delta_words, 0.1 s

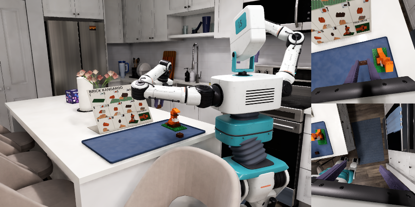R 594 104 1661, 0 100 0, 94 0 33, 128. L 10 356 1545, -16 96 23, 83 1 56, 30. Base. Camera 527, -1 22 98, 100 2 0

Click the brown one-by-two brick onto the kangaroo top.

R right 0 L right 45 away 20 tipright 1 close 30 B500500500
